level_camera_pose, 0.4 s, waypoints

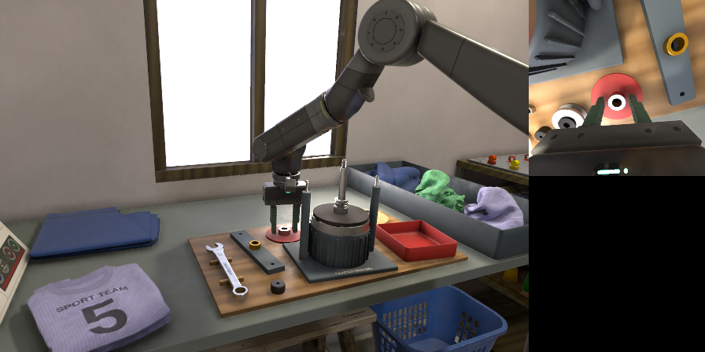R 59 391 872, 0 100 0, -99 0 -15, 45. Base. Camera 423, 0 28 96, 100 -2 0
R515598468500600500401500485045 B500500500

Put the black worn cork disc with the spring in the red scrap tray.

R524566459503598481401500484045
